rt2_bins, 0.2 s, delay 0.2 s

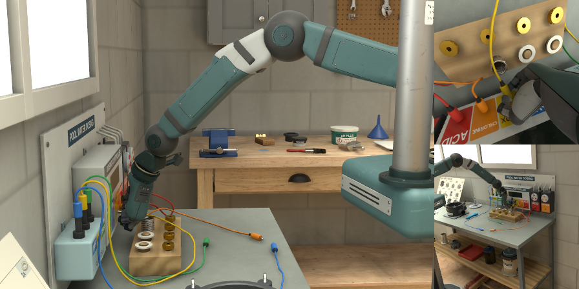R 476 604 87, 75 47 -46, -56 7 -83, 1, tips 18 36 105, 18 58 107, 6 45 63. Base. Camera -766 607 463, 97 -19 -17, -19 -98 0

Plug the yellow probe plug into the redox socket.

0 128 127 128 130 128 128 255 128 122 132 127 132 132 128 128 128 128 128 128
